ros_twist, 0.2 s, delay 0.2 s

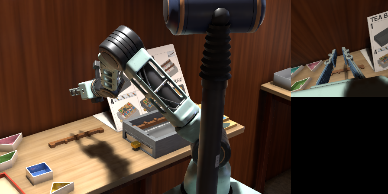R 704 -23 218, 91 -12 -40, -12 -99 1, 23. Base. Camera -718 921 943, 68 -62 -40, -67 -74 1

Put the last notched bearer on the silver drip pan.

twist: {linear: {x: 0.002, y: 0.001, z: -0.135}, angular: {x: 0.00, y: 0.00, z: 0.00}}
gripper: {position: 0.023}
cmd_vel: {linear: {x: 0.000, y: 0.000}, angular: {z: 0.00}}
